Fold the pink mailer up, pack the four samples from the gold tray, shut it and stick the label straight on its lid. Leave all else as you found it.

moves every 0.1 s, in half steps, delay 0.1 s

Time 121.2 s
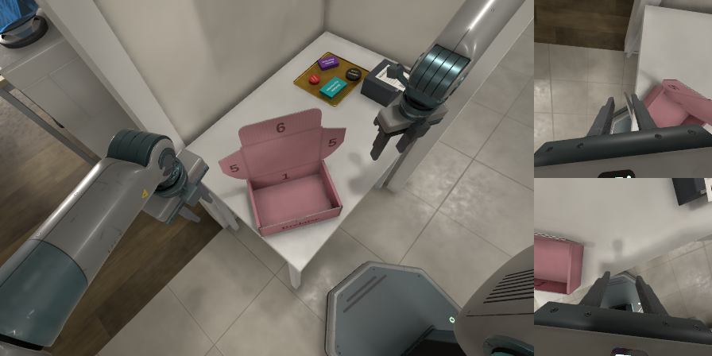C561 R563656349498600507597500525060e622544388 L447645311498599510551492585040e436560221

B501499501
hold
R501500499
L503498500
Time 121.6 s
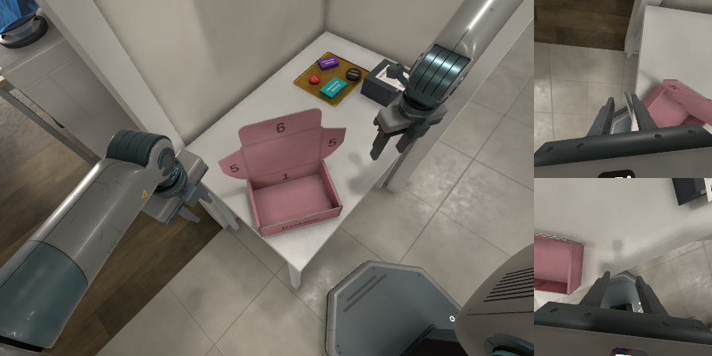C561 R563656349499600507597500525060e622544388 L447645311498599510551492586040e437560221

hold
hold
R498504527500496500504
R491508558501492501510
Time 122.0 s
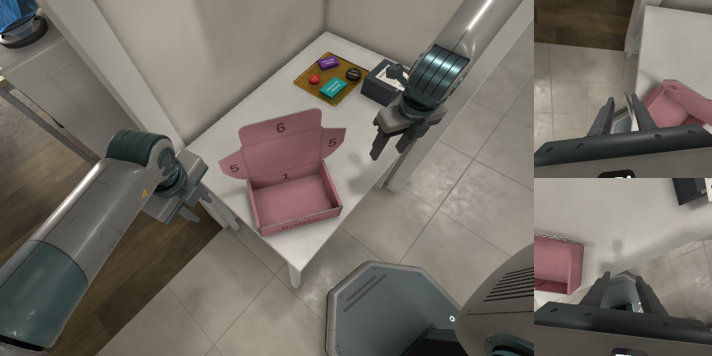C561 R563656349499600507597500525060e622544388 L447645311498599510551492586040e437560221

R483516596501488501500
R478520620503486503506e552554526
R476522635503484503500e547560524
R476522641504482502507
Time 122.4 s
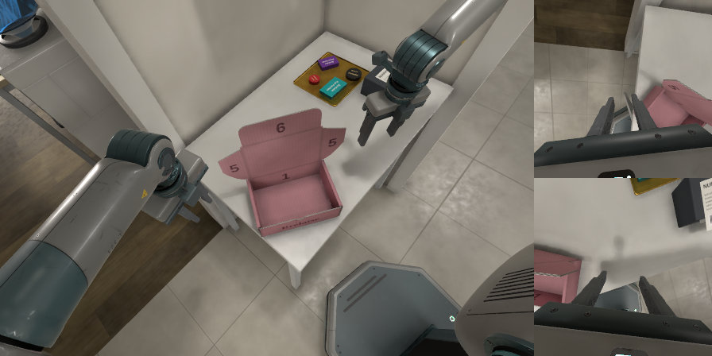C561 R559659366497600507595500532076e628549391 L447645311498599510551492586040e437560221

R474522642504482502500
R473522641504482502506
R473522641506482503500
R473522641506482503506e491538508
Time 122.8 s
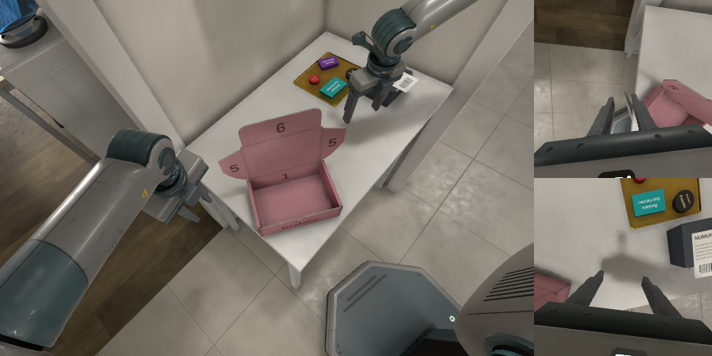C561 R554664392496600508590500543089e634558394 L447645311498599510551492586040e437560221

R473522641506482503500e481538507
R473522641506482503507e470544506
R473522641506482503500e462552506
R472520636506482503503e452556504
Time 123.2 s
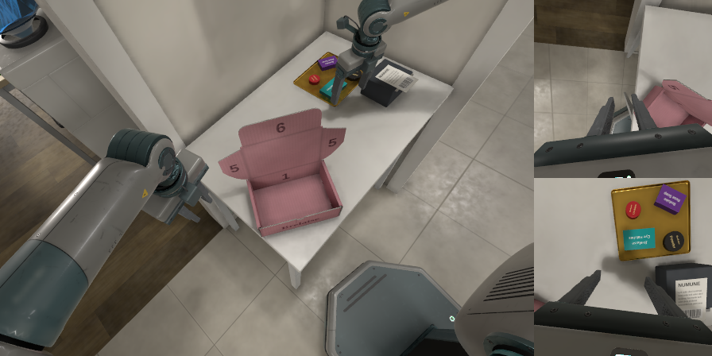C561 R550668417494599509585500552102e631565396 L447645311498599510551492586040e437560221

R475518617506486503500e452552501
R482514591504488502500e455544499
R488506555
hold
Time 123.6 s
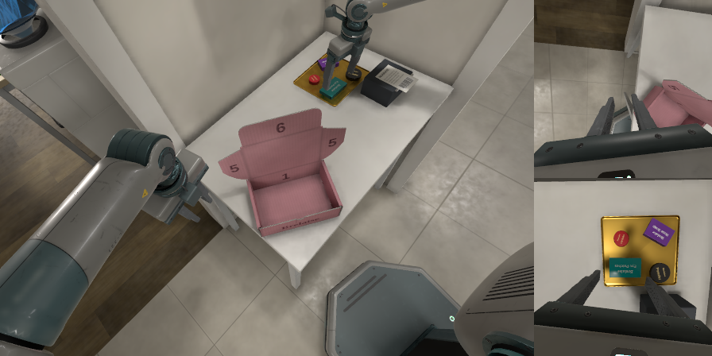C561 R546672438492599510580500560105e624574396 L447645311498599510551492586040e437560221

hold
hold
R501498499501500501500
R501500499
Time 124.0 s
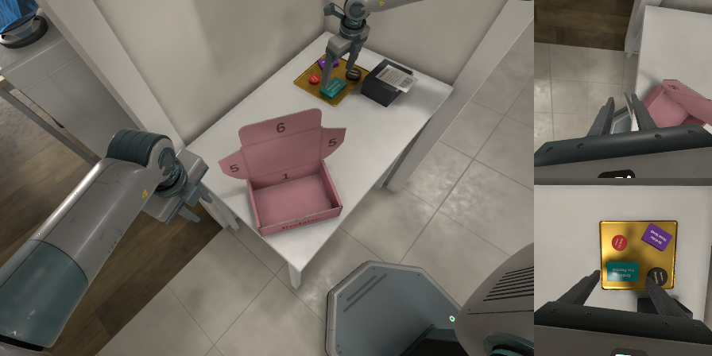C561 R545672439492599511580500560105e623575396 L447644311498599510551492586040e437560221

R500510500
R499524501
R499540501
R499550501
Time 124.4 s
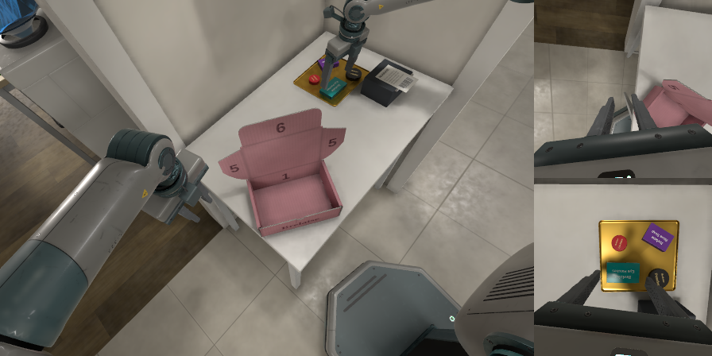C561 R545674440492599511580500561105e622576396 L447645311498599510551492586040e437560221

R499548501
R500540500
R500524497
R503514497500500500497
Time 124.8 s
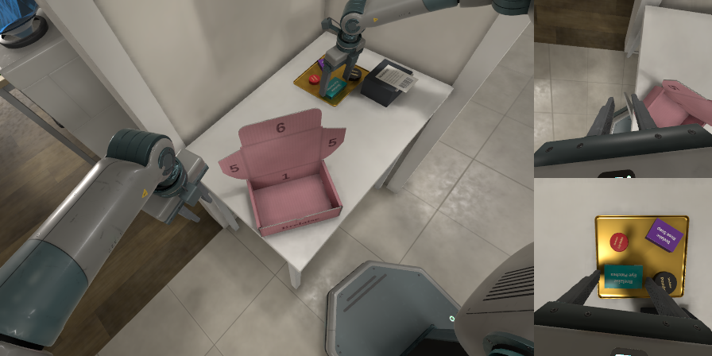C561 R544683440492599511580500561105e620582396 L447645311498599510551492586040e437560221

hold
R501500499501500501497
hold
R501498499500500500497
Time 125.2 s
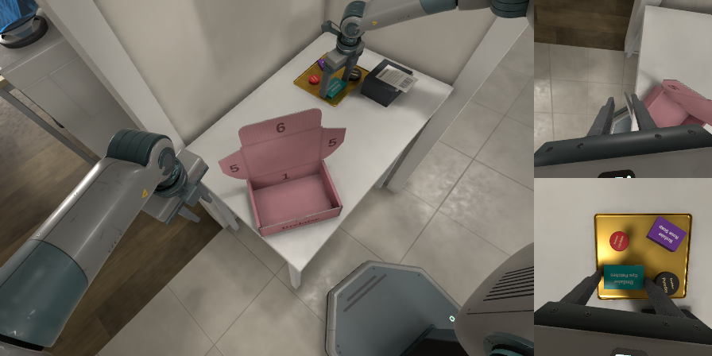C561 R544684440492599511580500561099e620583396 L447645311498599510551492586040e437560221

hold
R501498499500500500497
hold
R503498500500500500497
